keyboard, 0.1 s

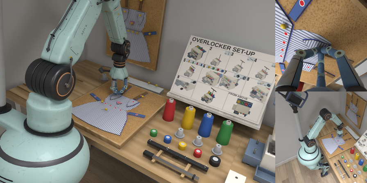R -47 645 1124, -1 100 -2, 53 2 85, 0, tips 0 -10 146, 7 4 145, -6 3 145. Base. Camera 668, 5 49 87, 100 -9 0

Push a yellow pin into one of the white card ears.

> x1
